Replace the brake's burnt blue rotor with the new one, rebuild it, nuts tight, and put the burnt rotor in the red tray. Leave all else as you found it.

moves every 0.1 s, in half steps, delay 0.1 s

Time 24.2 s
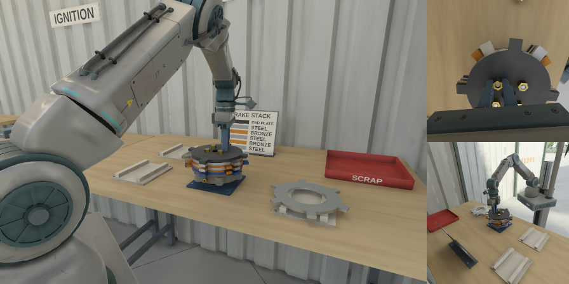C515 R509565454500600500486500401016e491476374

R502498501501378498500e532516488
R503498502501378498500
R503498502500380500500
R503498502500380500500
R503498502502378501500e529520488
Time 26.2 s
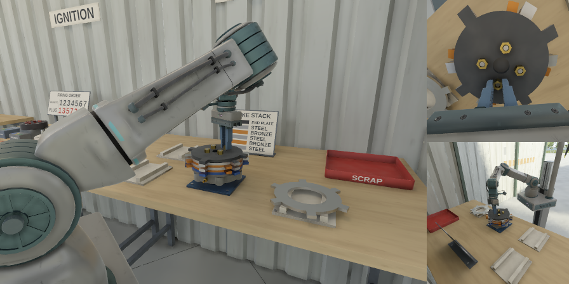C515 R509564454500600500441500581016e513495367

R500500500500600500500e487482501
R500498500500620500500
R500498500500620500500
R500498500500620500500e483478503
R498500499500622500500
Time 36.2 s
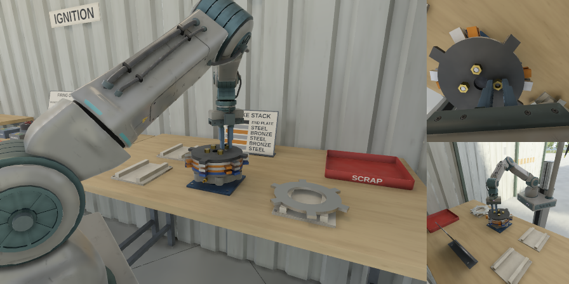C515 R509564454500600499592500540016e503483369

R501500503502386501500
R502500501502414501500
R502500501500448500500
R502500501501476498500
hold
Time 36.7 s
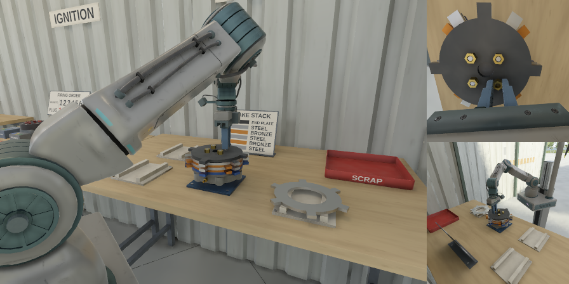C515 R509564454500600499527501596016e508488368

hold
R502500501500450500500
R502500501500404500500e519524496
R500500500500400500500
R500498500500420500500
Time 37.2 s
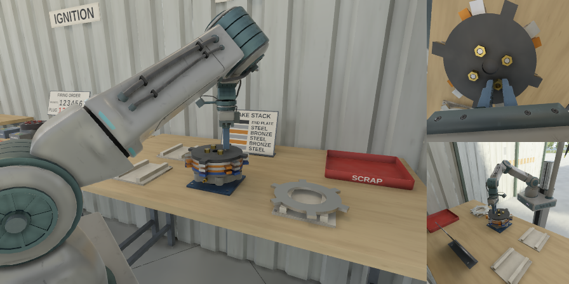C515 R509564454500600500482500598016e511491368

R500494500500454500500
R499484502
R487472506500508500500
R469464513500524500500
R436474531500552500500
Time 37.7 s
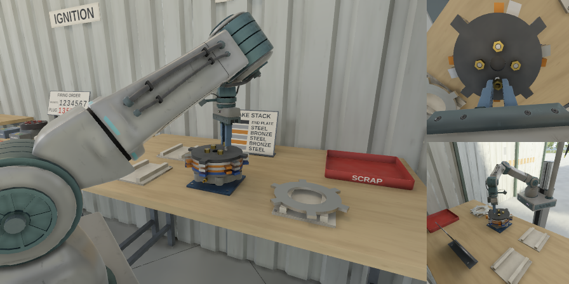C515 R508559455500600500459500591016e509489369

R406492547500578500500e448492549
R389502558500592500500
R387510557500596500500
R390518556502600501500
R391530555502602501500
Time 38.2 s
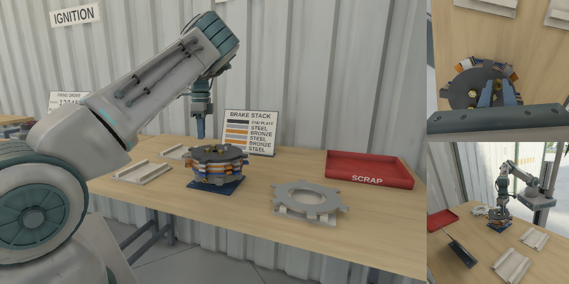C515 R485558467500600500525500597016e495488380

R394542554500602500500e427528559
R396548551500600500500e424536560
R399554550499602502500e419544556
R399556550502602501500e416550554
R403562548502600501500
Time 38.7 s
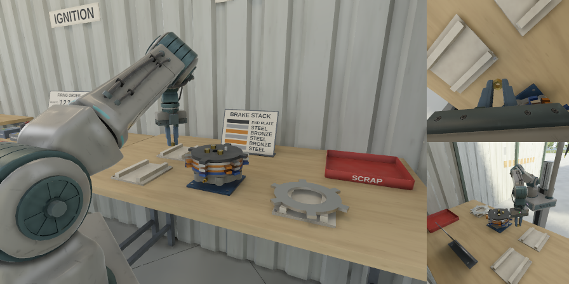C515 R453571482500600499596500528016e469499399

R413566543500594500500
R441570530500574500500
R470570516500550500500
R492554504502528501500
R500536500502514501500
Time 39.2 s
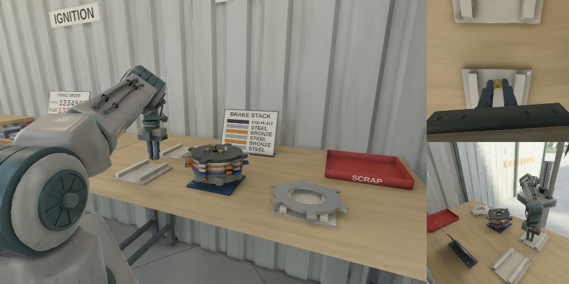C515 R437588490500600499593500464016e455512406

R501518498500506500500
hold
R500500500
hold
R500500500500502500514
hold
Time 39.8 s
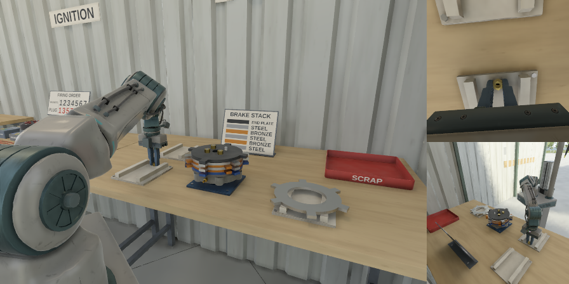C515 R437592490500600500591500458016e455514407

hold
hold
R500494500
R503472499500508500500
R506444494500520500500
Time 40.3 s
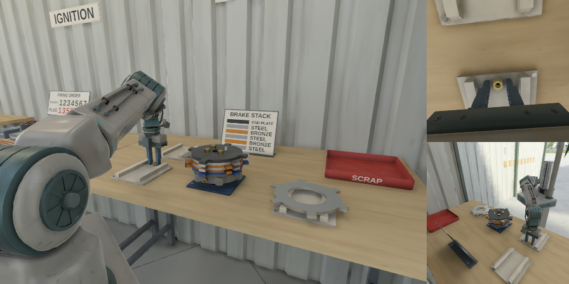C515 R437592490500600500590500457030e455514407

R526420479500544500500
R549408463500568500500e547410462
R572412447500584500500
R583424438499592502500
R588436434499596502500
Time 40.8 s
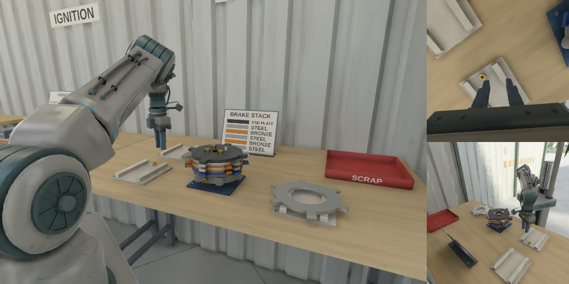C515 R449571482500600500554500416030e463495399

R590444430500596500500
R595454427500594500500
R598464426499594502500e533436433
R601480425499590502500e530448438
R601494425497586501500e523458443
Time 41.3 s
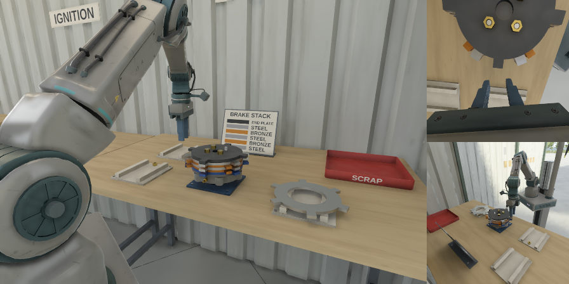C515 R474558463500600500468500405030e474472381

R592508432498580499500
R578520441500570500500
R545532465500548500500
R516538487500526500500
R500526500498510499500
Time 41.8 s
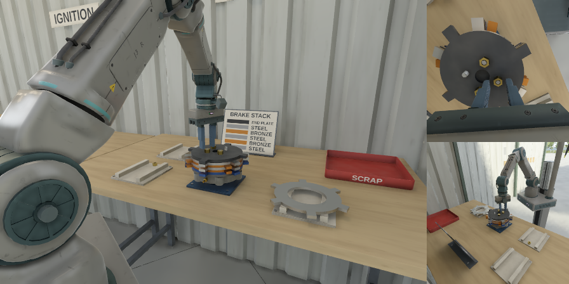C515 R494564448500600500419500441030e478465371

hold
hold
hold
R500500500500500500470
hold
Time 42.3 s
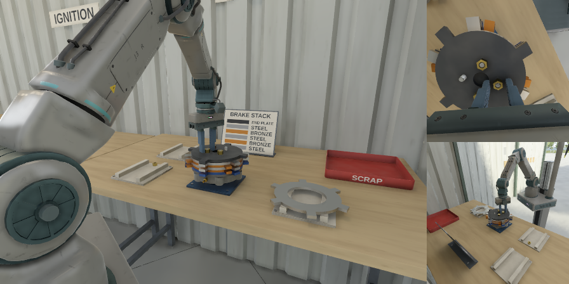C515 R493565448500600500418500442029e478466372

hold
hold
R500500500500492500500
R500500500500450500500
R500500500500404500500
R502500501500382500500e539512488
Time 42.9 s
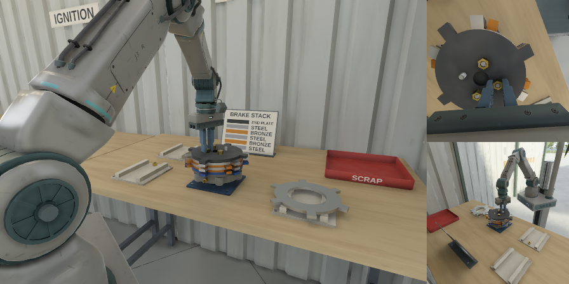C515 R493565448500600500435500424016e481466371

R503500499500380500500
R503500499500380500500
R503500499500380500500
R502500501500378500500e538518490
R502500501500378500500
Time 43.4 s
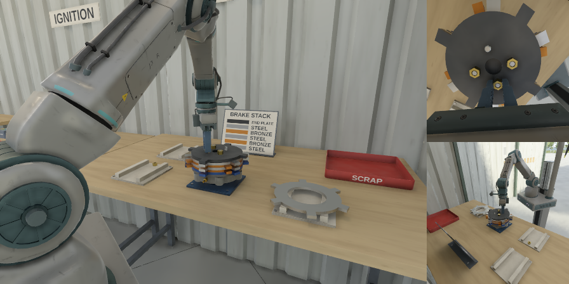C515 R493565448500600500540500408016e491470368

R502500501500380500500
R503500499500380500500e536522490
R503502499500380500500
R503502499500380500500
R503502499500380500500e536528493
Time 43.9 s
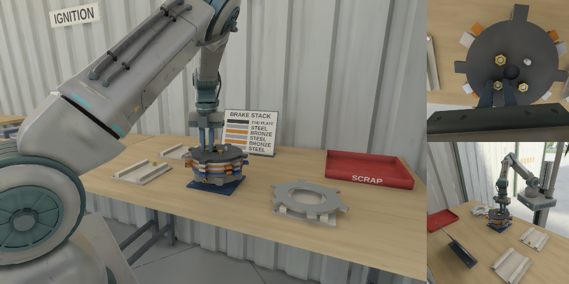C515 R493565448500600499599500486016e498475366

R503502499500378500500
R503502499500378500500
R503502499500380500500e531532494
R503502499500380500500
R503502499500378500500
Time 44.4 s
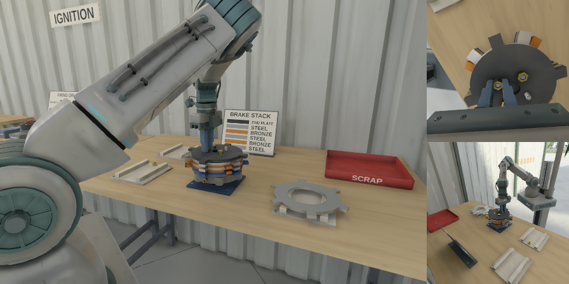C515 R493565448500600500546500589016e508484365

R503502499500378500500e528534497
R503502499500380500500
R503502499500380500500
R503502499500380500500e521532497
R503502499500380500500
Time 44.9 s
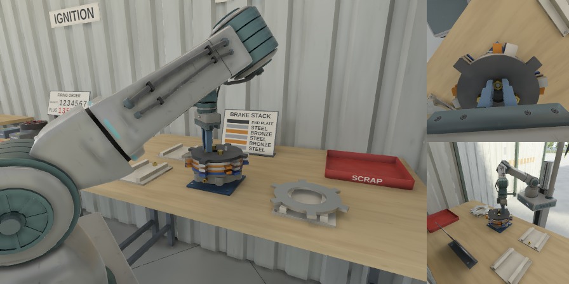C515 R493565449500600499440500580016e514492364

R504502498500384500500e520534499
R504502498500404500500
R504502498500432500500
R504502498500464500500
hold
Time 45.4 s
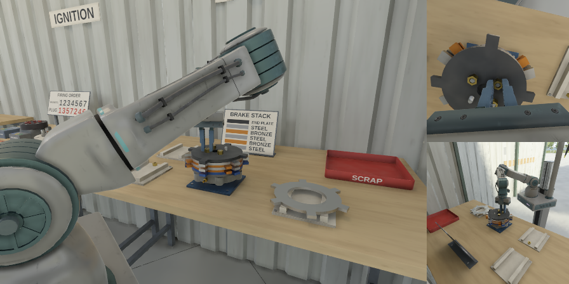C515 R493565449500600500400500507016e517498364

hold
R504502498500552500514
R504502498500602500500e488478499
R498502499500620500500
R497500501500620500500
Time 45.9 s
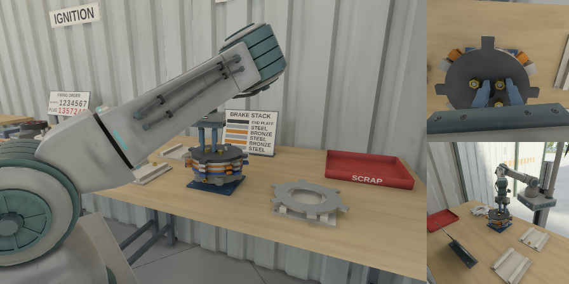C515 R494565448500600500414500550030e515494364

R497498501500620500500e482470502
R497500501500622500500
R497502501499622502500
R497500501499620502500e476470503
R500498500500620500500
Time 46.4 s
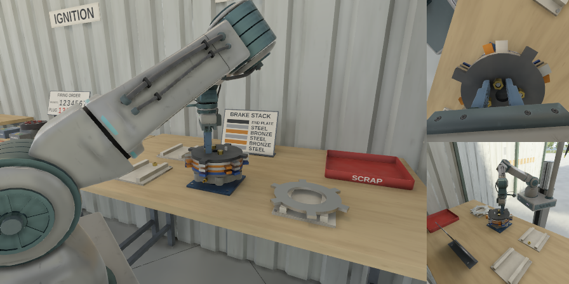C515 R493565449500600500508500600030e509485365

R503498499500622500500e474472502
R501498498500622500500
R501500498500620500500
R500498500500620500500e471474507
R499500502499620502500
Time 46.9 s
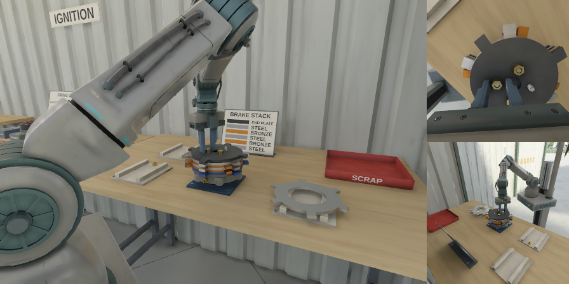C515 R493565448500600500593500536030e501477366

R500500500499620502500
R500500500500622500500
R498498499500622500500e467478507
R500498500500620500500
R500500500500620500500
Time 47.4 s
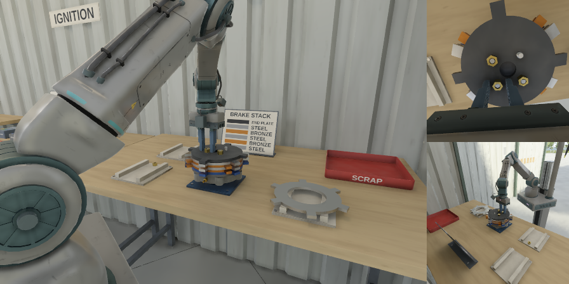C515 R493565449500600500580500440030e494472367

R499498502500620500500e468482508
R498500499500620500500
R501500498500618500500
R500500500500602500500
R500498500500582500470
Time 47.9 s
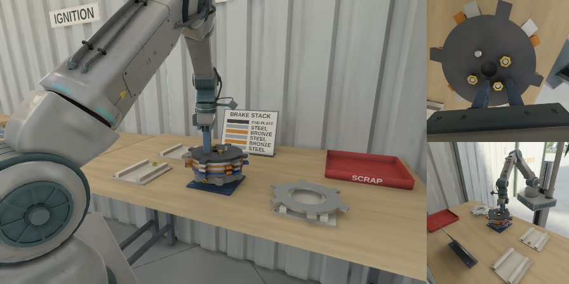C515 R493565448500600500481500402030e485468370

R501500498500546500500
R500500500500516500500
hold
R500500500500492500500e509504497
R500500500500450500500
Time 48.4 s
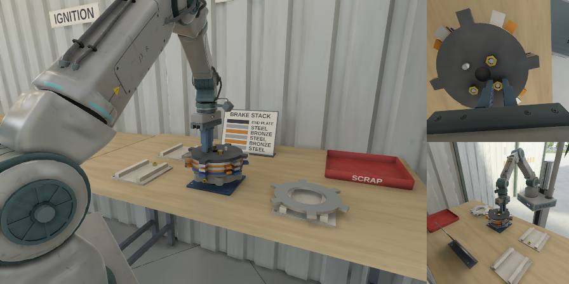C515 R493565448500600499445499416016e482467371

R500500500500404500500
R500500500500382500500
R500500500500380500500e538516490
R500500500502380501500
R500500500502378501500
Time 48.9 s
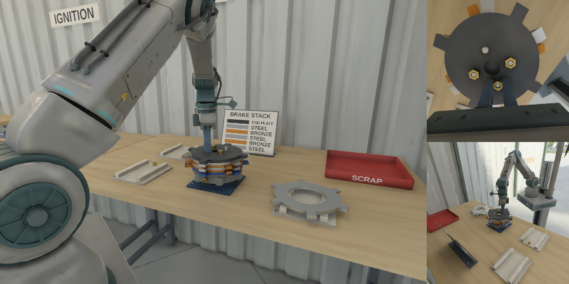C515 R493565448500600499533499406016e490470368

R500500500500378500500
R500500500500380500500e537522491
R500500500500380500500
R501500498500380500500
R501500498500380500500e534528492
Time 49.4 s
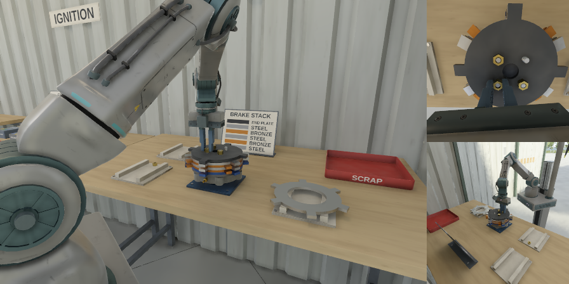C515 R493565449500600500598500478016e498474367

R501500498500378500500
R501500498500378500500
R501500498500380500500e532530495
R501502498500380500500
R503502499500380500500
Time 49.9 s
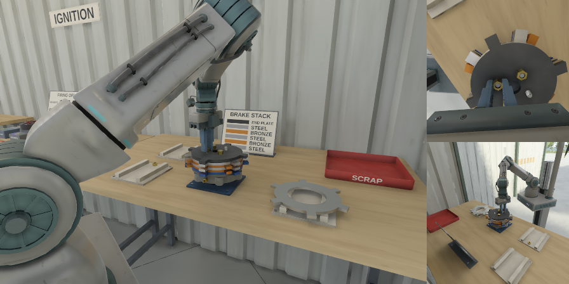C515 R493564449500600500552500585016e508483365

R503502499500378500500e527534496
R503502499500378500500
R503502499500380500500
R503502499500380500500e523532498
R502502501500380500500
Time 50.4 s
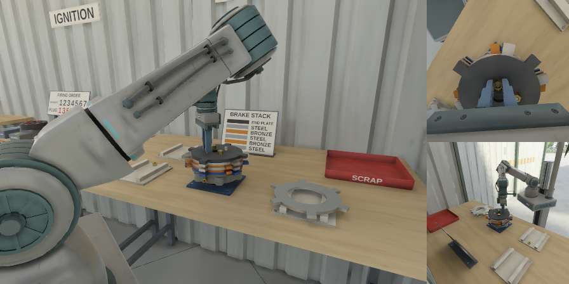C515 R493564449500600500446500584016e514492364

R502502501500388500500e517532500
R502502501500428500500
hold
R503502499501496498500
hold
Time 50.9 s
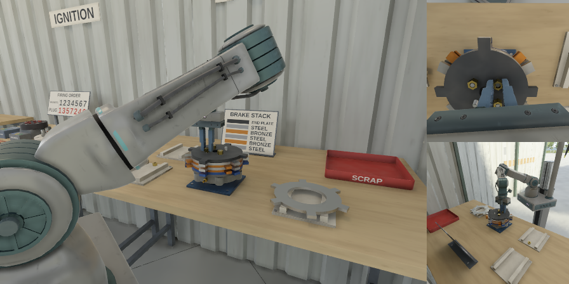C515 R493564449500600500406500533016e516496364

hold
R503502499500552500514
R502502501500602500500e486474500
R500502500500622500500
R497500501500622500500e480470501
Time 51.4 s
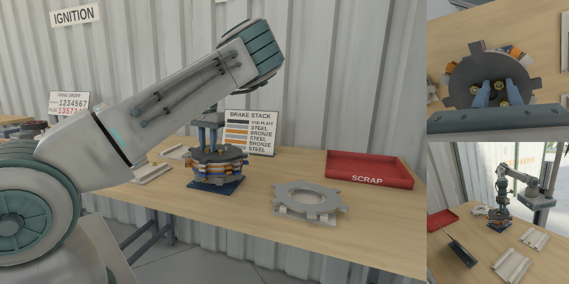C515 R493565449500600500431500573030e514492364

R498498499500620500500
R500498500500620500500
R500498500500620500500e476470503
R500500500500622500500
R500500500500622500500
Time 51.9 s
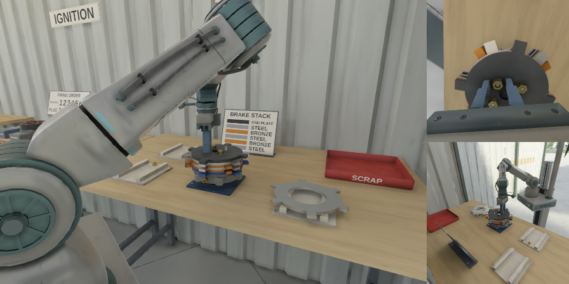C515 R493565449500600500536500593030e507483365

R500498500500620500500e473472504
R500498500500620500500
R500500500499620502500
R500498500500620500500
R500498500500622500500e471476504
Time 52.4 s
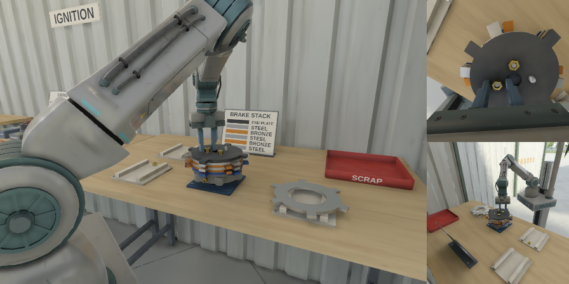C515 R493565449500600499600500508030e499475366

R500500500502622501500
R500502500500620500500
R498498499500620500500
R498498499500620500500e469484506
R501500498500620500500
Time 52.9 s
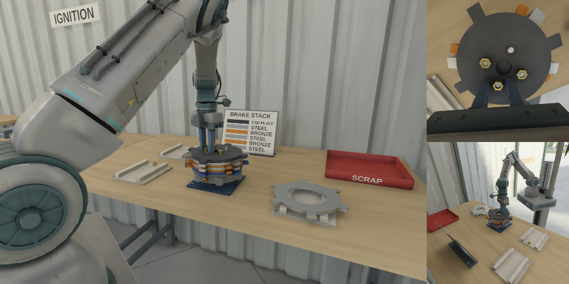C515 R493564449500600500550500414030e490470368

R502500501500620500500
R499498502502622501500
R500500500502618501500
R501500498500602500500e478492507
R500500500500580500470
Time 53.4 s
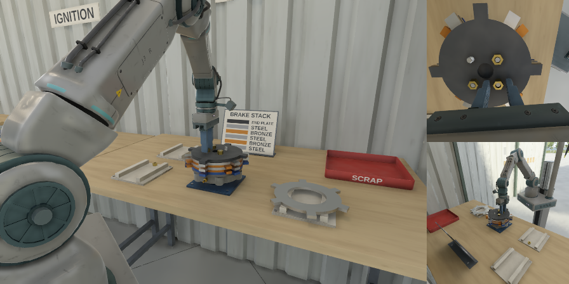C515 R493564448500600500454500411030e482467370

R501500498500546500500
R502500501500516500500
hold
R502500501500492500500
R500500500500450500500
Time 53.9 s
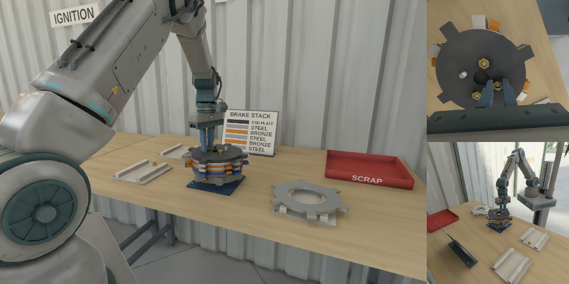C515 R493564448500600500424500435016e480466371

R500500500500404500500
R500500500500382500500
R500500500500380500500e537512488
R500500500500380500500
R500500500500380500500
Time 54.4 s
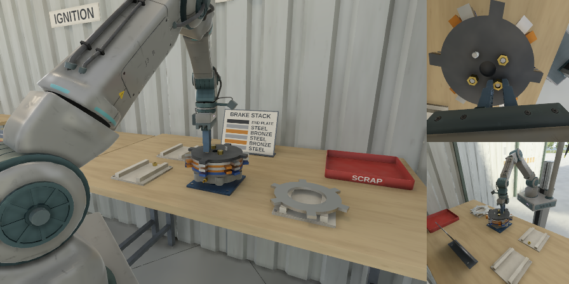C515 R493564448500600499505499400016e488469369

R500500500500380500500e537518488
R500500500500378500500
R500500500502378501500
R500500500500380500500
R501500498500380500500e537526491
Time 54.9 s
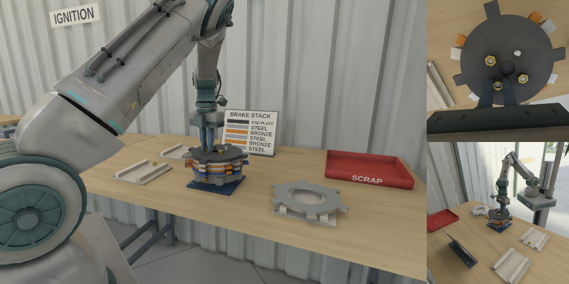C515 R493564448500600500593500462016e497474367

R501500498500380500500
R501500498500380500500
R501500498500378500500e532530495
R501500498500378500500
R501500498500380500500
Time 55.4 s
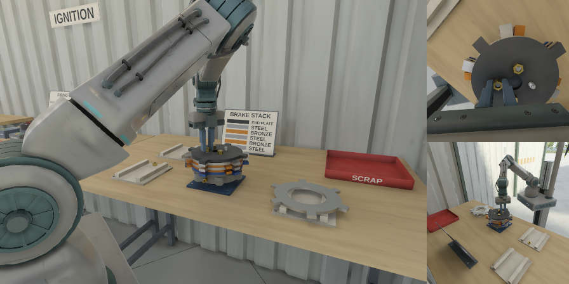C515 R493564449500600500581500558016e504480365

R501500498500380500500e528532497
R501500498500380500500
R501500498500380500500
R501500498500378500500e526536498
R501502498500378500500
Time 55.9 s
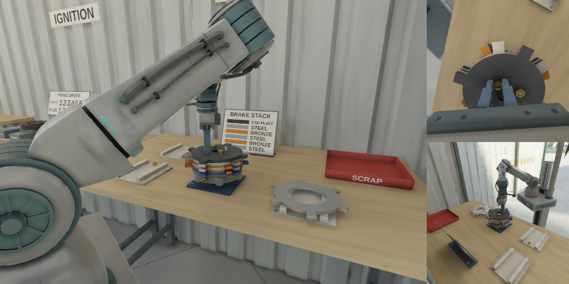C515 R493564449500600500483500599016e511488364

R501502498500388500500
R501502498500430500500
R501502498500474500500
hold
hold
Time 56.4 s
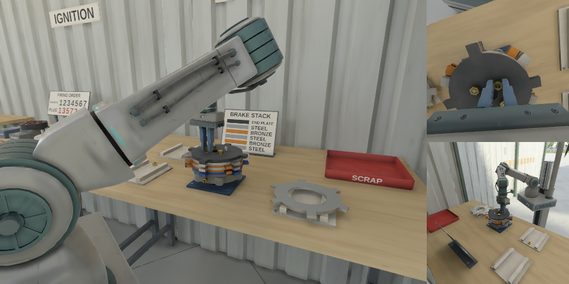C515 R493564449500600500419500559016e515493364

R501502498500550500514e497492498
R501502498500600500500
R500500500500622500500
R499498502500622500500e480470501
R499498502500620500500
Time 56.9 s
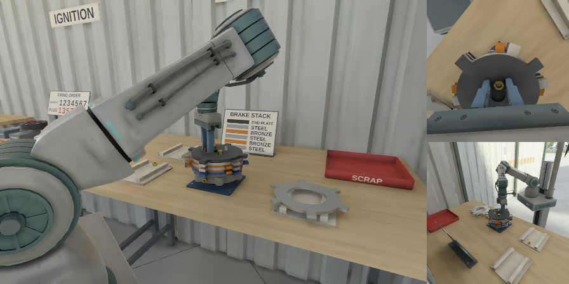C515 R493564448500600499476501597030e511488364

R500500500500620500500
R498498499500622500500e474470502
R500498500500622500500
R500500500500620500500
R500498500500620500500e471472504
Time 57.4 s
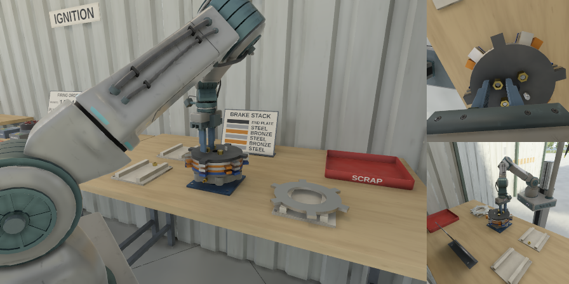C515 R494564448500600500577500564030e504479365

R500498500500620500500
R500500500500622500500
R499500502500622500500e469476506
R500500500500620500500
R503500499500620500500
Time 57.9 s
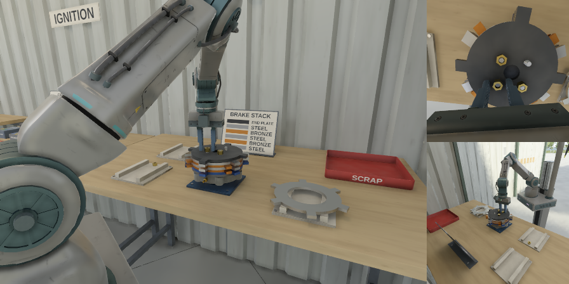C515 R493564449500600500591500458030e496473367

R500498500502620501500
R498498499502620501500e469484506
R500500500500620500500
R500500500499622502500
R499498502500622500500
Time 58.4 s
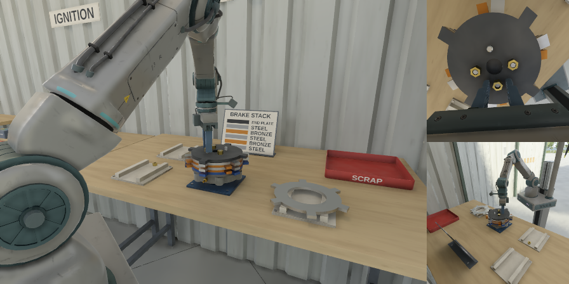C515 R494564449500600500502500400030e486468369

R500498500500620500500e470488509
R500500500500616500500
R501502498500602500500
R500500500500582500470
R498498499500546500500
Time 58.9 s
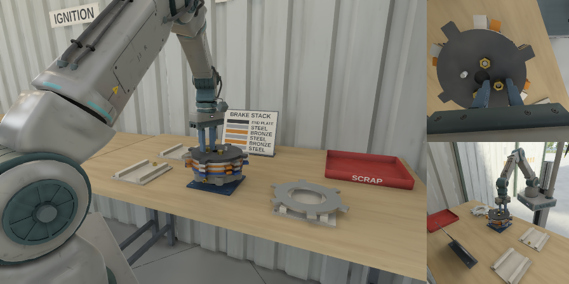C515 R494564449500600500415500447030e478466372

R501500498500516500500
hold
R501500498500492500500
R501500498500450500500
R501500498500404500500e531508490
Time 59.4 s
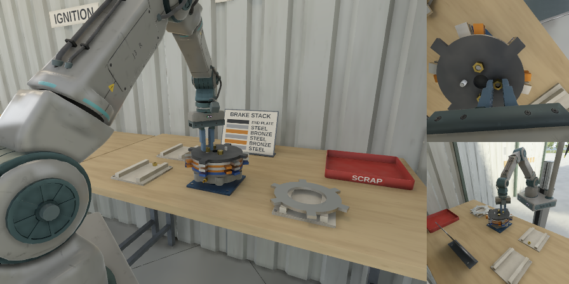C515 R493564448500600500411500454016e478466371

R501500498500382500500
R503500499500380500500
R503500499500380500500
R503500499500380500500e538514490
R502500501501380498500
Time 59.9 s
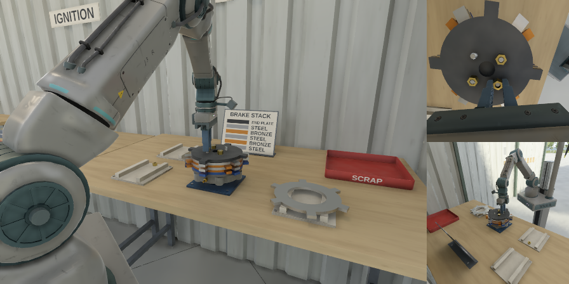C515 R493564448500600500488500401016e486468369

R502500501501378498500
R502500501500378500500e538522490
R502500501500380500500
R502500501500380500500
R502500501500378500500e534524492
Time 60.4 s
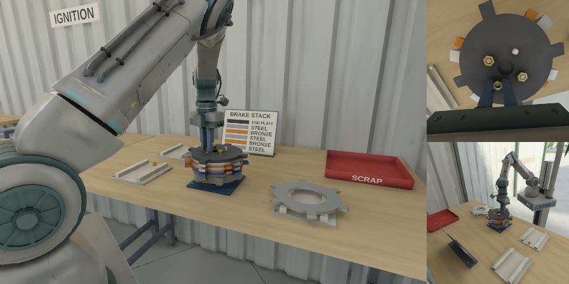C515 R493564448500600499590500456016e497474366

R502500501500378500500
R502500501500380500500
R502500501502380501500e534530492
R502500501502380501500
R500500500501380498500e531532494
